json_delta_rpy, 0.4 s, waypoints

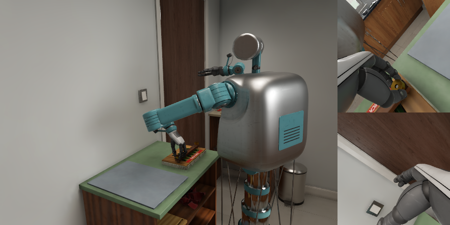R 464 -28 507, 37 93 -3, 90 -37 -23, 96, tips 15 -12 123, 21 106 124, 4 106 125. L 316 272 70, 0 0 -100, 97 24 0, 19, tips 19 -30 124, 24 -65 125, 4 -62 124. Base. Camera -719 957 615, 83 -51 -23, -53 -85 -4

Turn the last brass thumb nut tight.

{"right": {"position": {"x": -0.1, "y": 0.2, "z": 0.0}}, "left": {"position": {"x": -0.9, "y": -0.2, "z": 1.0}, "rotation": {"roll": -0.1, "pitch": 0.0, "yaw": -3.7}, "grip": 0.04, "thumb": {"thumb_x": -5.0, "thumb_y": -37.1, "thumb_z": -18.0}, "index": {"index_x": -3.2, "index_y": 20.5, "index_z": -8.0}, "middle": {"middle_x": 0.9, "middle_y": 16.0, "middle_z": -7.7}}, "base": {"forward": -0.2, "left": 0.0, "turn_left": 0.0}}
